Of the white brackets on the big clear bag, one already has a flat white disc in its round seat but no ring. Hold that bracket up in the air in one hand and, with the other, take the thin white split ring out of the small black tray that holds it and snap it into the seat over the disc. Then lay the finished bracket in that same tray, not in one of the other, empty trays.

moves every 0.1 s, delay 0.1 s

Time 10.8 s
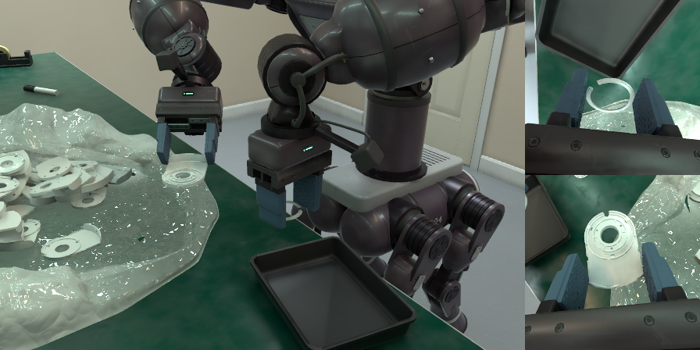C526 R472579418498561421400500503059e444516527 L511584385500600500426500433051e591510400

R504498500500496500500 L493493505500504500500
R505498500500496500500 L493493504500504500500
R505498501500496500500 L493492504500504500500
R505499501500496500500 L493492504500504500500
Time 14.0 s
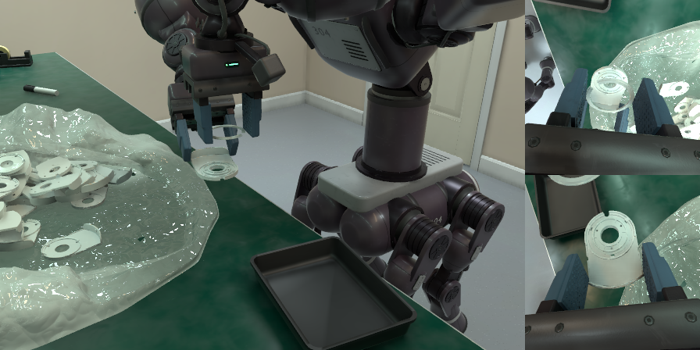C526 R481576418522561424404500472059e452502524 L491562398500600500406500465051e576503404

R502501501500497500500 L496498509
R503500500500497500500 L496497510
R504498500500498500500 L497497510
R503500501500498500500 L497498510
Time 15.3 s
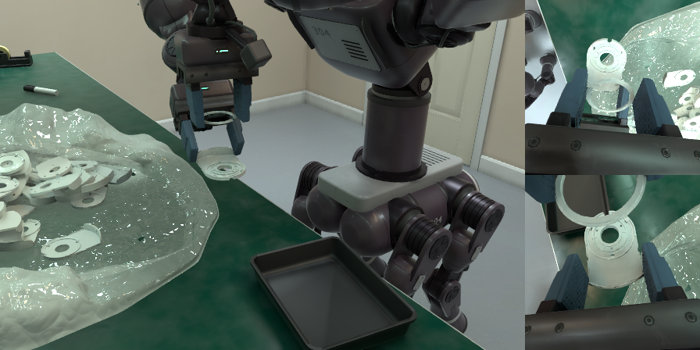C526 R483576419527561426406500466059e458496521 L488560405500600500406500465051e573501405

L502514500
L504522499500499500500
L504526499
L504527500499499500500e501510496
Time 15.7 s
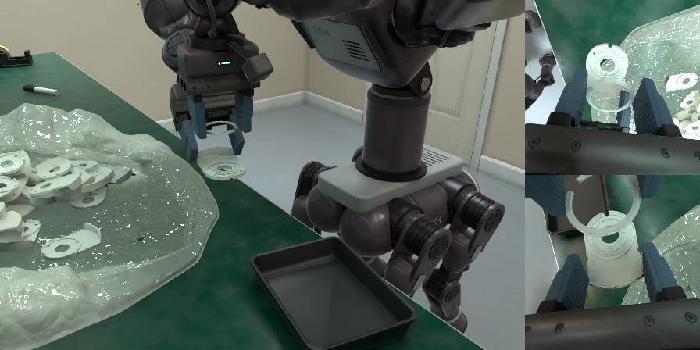C526 R483576419527561426406500466059e458496521 L489565405500600500406500465051e573502405

L502524501
L501519501
L500514501
L500509501
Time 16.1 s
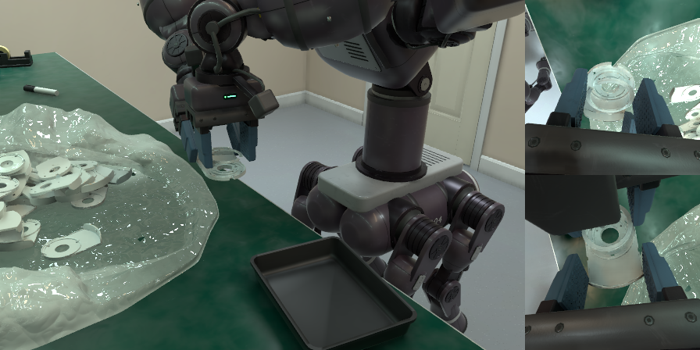C526 R483576419527561426406500466059e458496521 L490575405500600499407500464051e573506404

L500506500
L499503500
hold
hold
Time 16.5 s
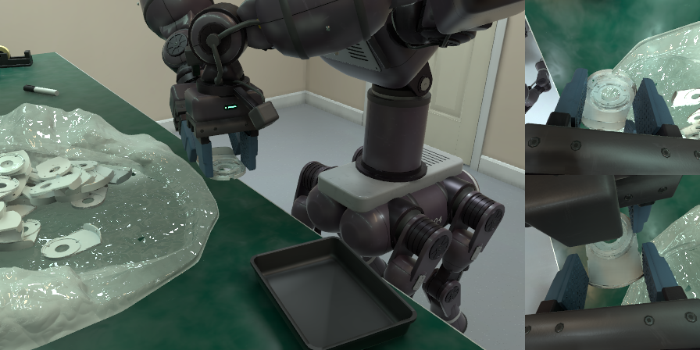C526 R483576419527561426406500466059e458496521 L490578406500600499407500464051e572506404

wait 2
L501501500
L501502500
L501502500500499501510
L500501500500499500507
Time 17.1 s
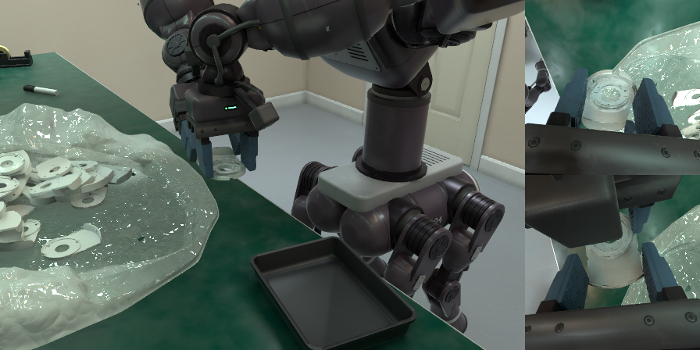C526 R483576419527561426406500466059e458496521 L490578406500600499407500464051e572506404

L500500500500500500500
hold
hold
hold
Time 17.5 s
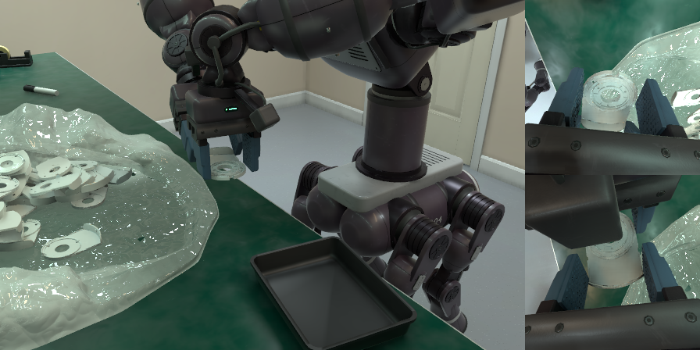C526 R483576419527561426406500466059e458496521 L490579406500600499407499464058e572506403

hold
L501497499
L502494498500500502500
L505491497499501506500
L508491497499503510500
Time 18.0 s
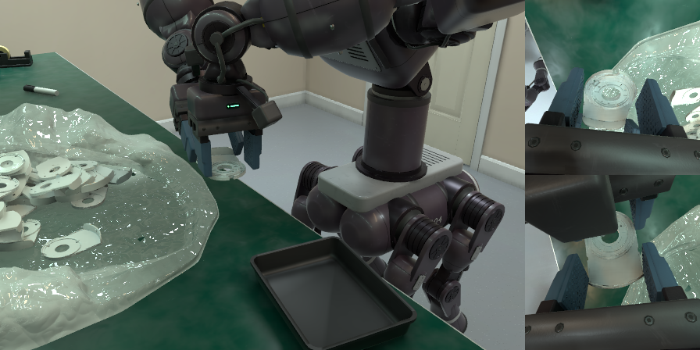C526 R483576419527561426406500466059e458496521 L491577405498600499407497464058e573506403

L512494498498504517500
L514498499496505522495
L513501500495506527500
L510503501495507529487
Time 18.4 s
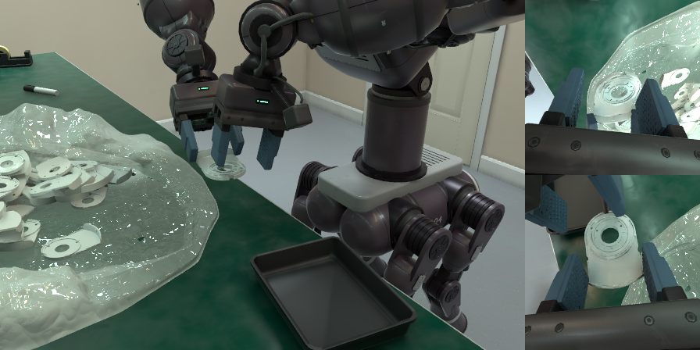C526 R483576419527561426406500466059e458496521 L496575405472596496409472470058e588507401

L507505502496507530500
L505506502496506529488
L502505502497505524500
L499504502497505520500
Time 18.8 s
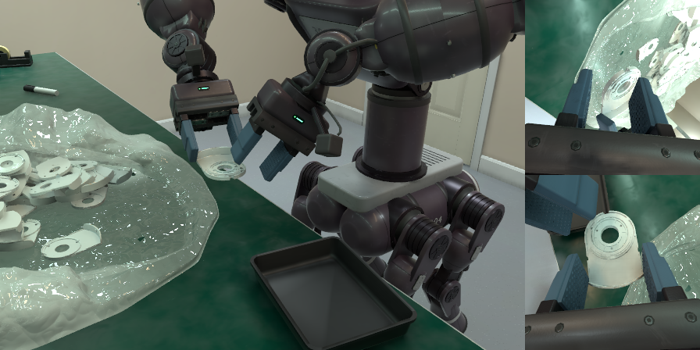C526 R483576419527561426406500466059e458496521 L498577406435576494426436481042e607513401

L498503501497504518500
L499503502497503515500
L499502501498502511500
L498501501499502508500
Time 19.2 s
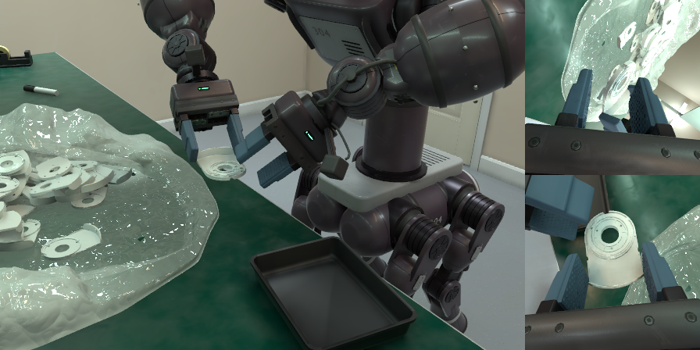C526 R483576419527561426406500466059e458496521 L498578406419559496442420487042e613515402

L498501500499502506500
L498501500499501506500
L498501500499501506500
L498500501499501507500
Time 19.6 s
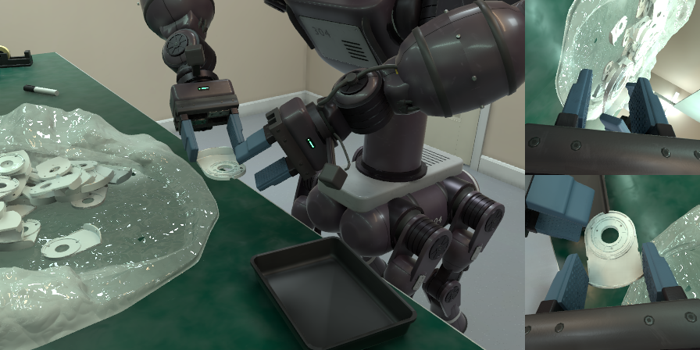C526 R483576419527561426406500466059e458496521 L497579407414551497449415489042e613516401

L498500500499501507500
L498500501499501506500
L498500501499502506500
L497500501499502508500
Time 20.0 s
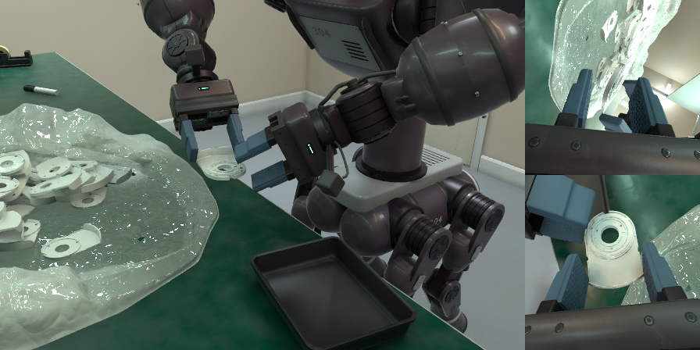C526 R483576419527561426406500466059e458496521 L496579407410544498456410491042e612516401

L497501501499502509500
L496500502499502509500
L496500502499502508500
L496500502499502508500
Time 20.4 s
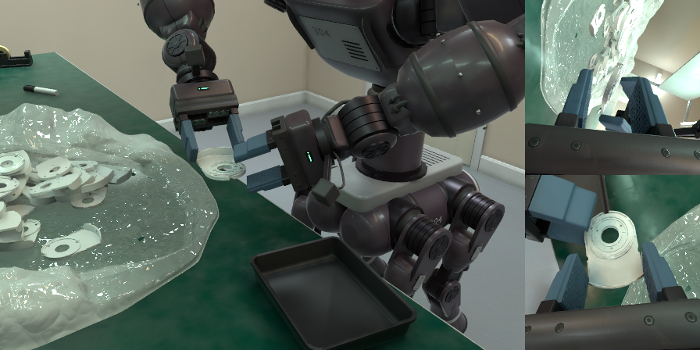C526 R483576419527561426406500466059e458496521 L495579407406533499467406494042e611517401

L497500501498502509500
L496501501498503510500e488498497
L491500502498504514500e477498496
L485499503497504518500
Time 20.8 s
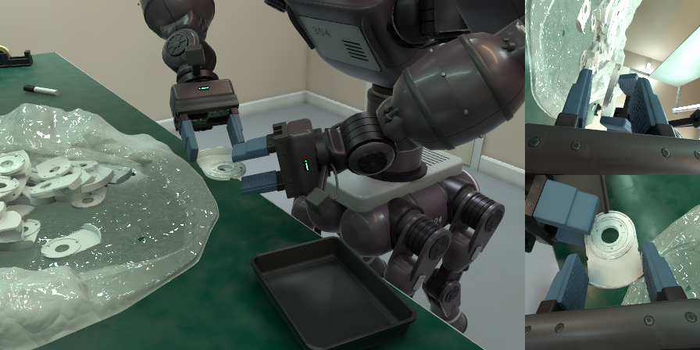C526 R483576419527561426406500466059e458496521 L493579408402520502480402497042e607517400

L482501503498504516500
L481500502499503511500e466501498
L483499502499501506500
L487499502499500502460
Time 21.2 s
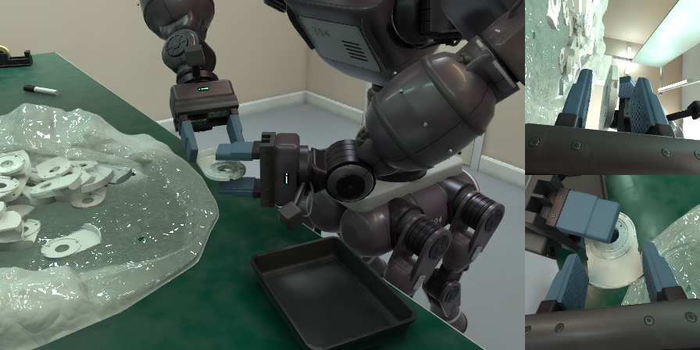C526 R483576419527561426406500466059e458496521 L486579408400501507500400500042e594518398

L493502501500500500460
R500501499 L497501499500500500460
hold
L501499500500500500471
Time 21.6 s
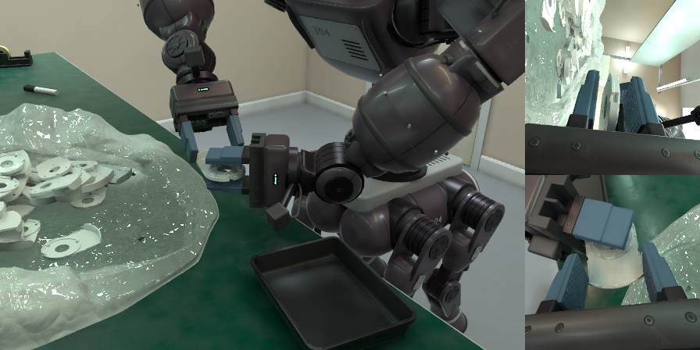C526 R483577419527561426406500466059e458497521 L483579409400500507500400501022e589518399

hold
hold
hold
hold
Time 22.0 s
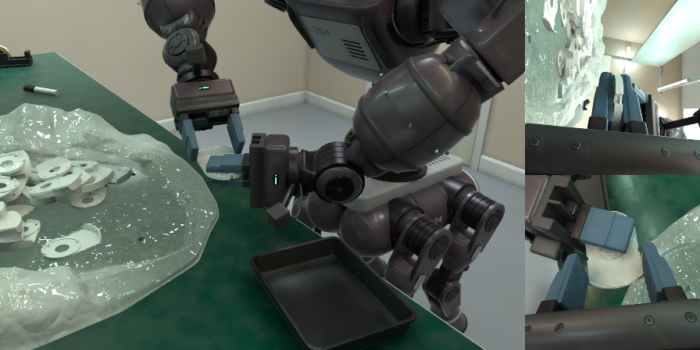C526 R483576419527561426406500466059e458496521 L483580409400501507500400501006e589518399

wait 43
L500499500500500501534
hold
hold
hold
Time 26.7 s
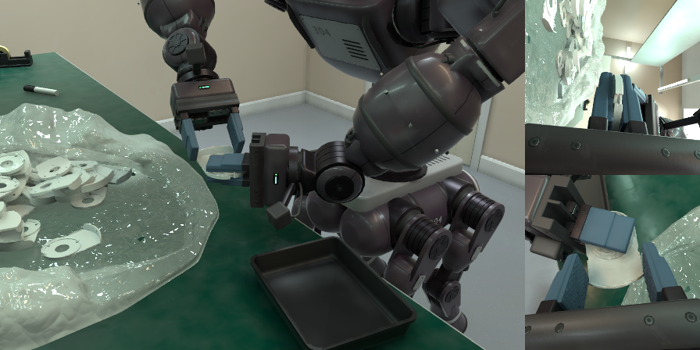C526 R483576419527561425406500466059e458496521 L483579409400500507500400501007e589518399

L501500500501500500500
hold
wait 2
L502501500
L507500500
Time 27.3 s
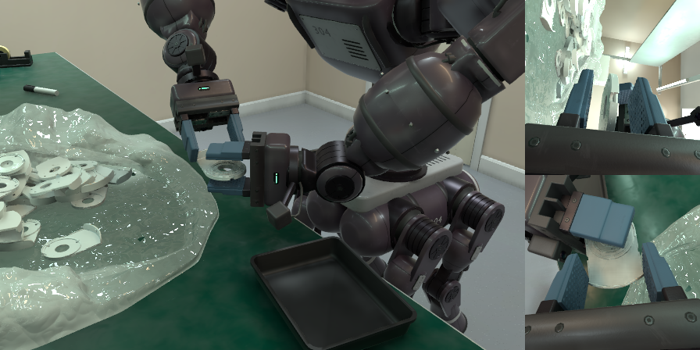C526 R483576419527561426406500466059e458496521 L483579409400500507500400500040e589518399

L513500499500499497500
L518500498501499494500
L519499497501497489500
L519500497502496483500
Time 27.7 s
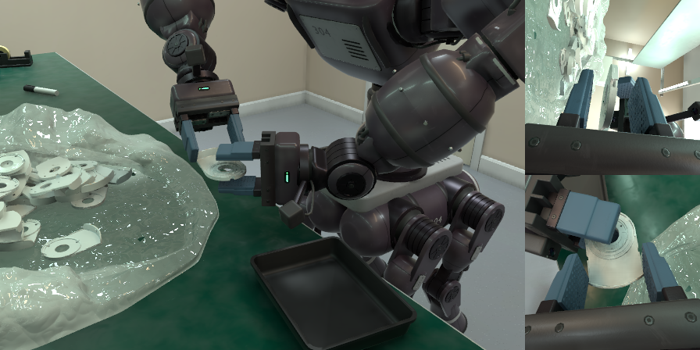C526 R483576419527561426406500466059e458496521 L488579408400504506496400500040e595517399

L515500497503496482500
L509500498502497486500
L504500499501497490500
R499501500 L503499499501498492500
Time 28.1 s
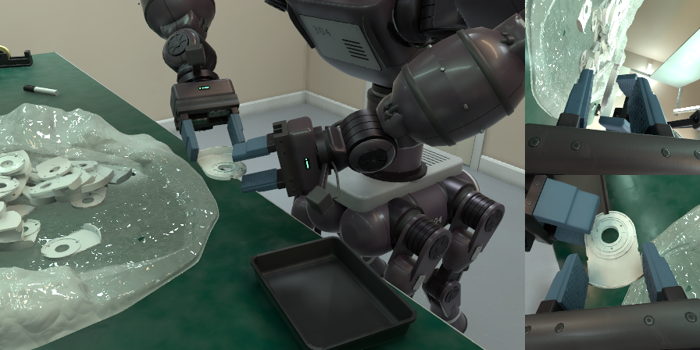C526 R483576419527561426406500466059e458496521 L494579407403526501474403496040e607515400

L504499498501498492500
L503499498501498492500
L503500499501498491500
R500500500 L503500498501498492500
